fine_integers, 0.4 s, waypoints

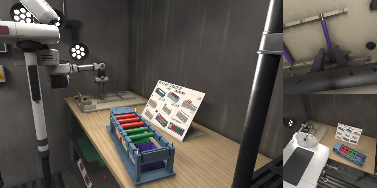R 643 379 98, 0 0 -100, -100 4 0, 25. Base. Camera 95 -1160 516, 52 81 -27, 85 -53 4
64323,37885,9814,-21820,22601,-43,2513,0,0,0

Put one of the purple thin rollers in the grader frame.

64916,37311,2665,-21739,22632,-12,2513,0,7,0
